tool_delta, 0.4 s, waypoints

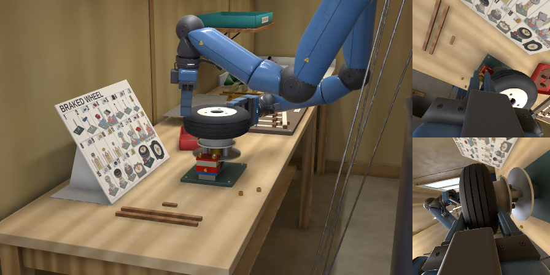R 79 387 1593, -61 0 -79, 0 100 0, 68. L -59 325 1407, -7 99 7, -6 -8 100, 12. Camera 556, 0 28 96, 100 1 0

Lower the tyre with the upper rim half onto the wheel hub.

R500498500503500500490 L523574504503478422488
